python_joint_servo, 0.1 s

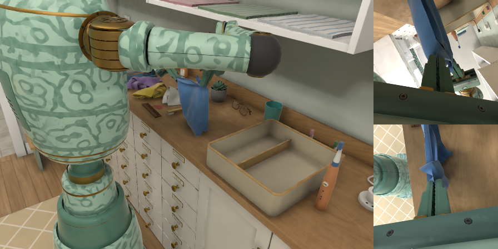R joints 94 47 -94 113 -100 73 -53, 427 -107 224, 0 45 -89, 100 8 4, 2. L joints 24 19 -14 101 121 -103 -71, 430 70 184, -4 -93 -37, 73 -28 63, 2. Torso joints 389. Base. Camera -200 -851 600, 52 70 -49, 81 -58 3
right.servo_j([1.646, 0.823, -1.643, 1.976, -1.752, 1.271, -0.917])
right.gripper.move(0.002)
left.servo_j([0.420, 0.333, -0.240, 1.771, 2.106, -1.804, -1.243])
left.gripper.move(0.002)
torso.move(0.389)
base.move(0.000, 0.000, 0.000)

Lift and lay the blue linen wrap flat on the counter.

right.servo_j([1.651, 0.824, -1.646, 1.976, -1.756, 1.279, -0.916])
right.gripper.move(0.001)
left.servo_j([0.420, 0.338, -0.238, 1.768, 2.113, -1.808, -1.246])
